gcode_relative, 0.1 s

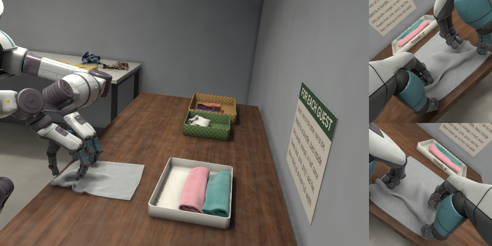R 683 -284 847, -3 0 -100, 99 13 -3, 54, tips 21 21 153, 30 95 155, 6 95 154. L 667 -134 823, 0 0 -100, -98 21 0, 40, tips 22 -30 153, 30 -92 154, 6 -90 154. Base. Camera 1151 -1237 1402, -10 94 -33, 99 14 9

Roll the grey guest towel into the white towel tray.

T1 G91 G1 X2.3 Y1.2 Z-2.2 A-0.2 B0.2 C-0.2 S53.7
T2 G91 G1 X0.0 Y0.0 Z0.0 A0.0 B0.0 C0.0 S40.6
